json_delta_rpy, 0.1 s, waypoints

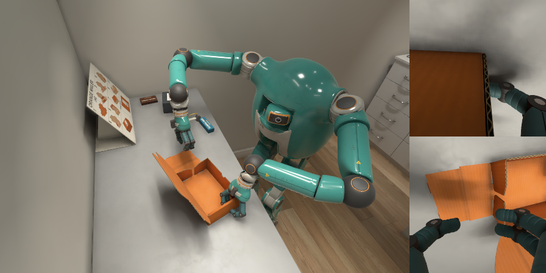R 508 -164 120, 11 24 -97, 16 95 25, 45, tips 0 -32 130, 12 30 130, -12 30 131. L 518 131 3, 36 -5 -93, 12 99 0, 5, tips 0 13 127, 12 -9 126, -12 -8 128. Base. Camera 906 429 831, -48 -56 -68, -77 64 2

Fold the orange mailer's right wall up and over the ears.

{"right": {"position": {"x": -8.6, "y": -60.7, "z": -28.2}, "rotation": {"roll": -0.6, "pitch": 0.3, "yaw": 0.1}, "thumb": {"thumb_x": 0.0, "thumb_y": -0.4, "thumb_z": 0.6}, "index": {"index_x": 0.0, "index_y": 0.3, "index_z": 0.7}, "middle": {"middle_x": 0.0, "middle_y": 0.1, "middle_z": -0.1}}, "left": {"position": {"x": -0.8, "y": 1.7, "z": -13.9}, "rotation": {"roll": 1.0, "pitch": 0.3, "yaw": 0.0}, "grip": 0.00, "thumb": {"thumb_x": 0.0, "thumb_y": -9.9, "thumb_z": -4.0}, "index": {"index_x": 0.0, "index_y": 4.8, "index_z": 1.0}, "middle": {"middle_x": 0.0, "middle_y": 6.2, "middle_z": -2.3}}, "base": {"forward": 0.5, "left": 0.3, "turn_left": 0.0}}
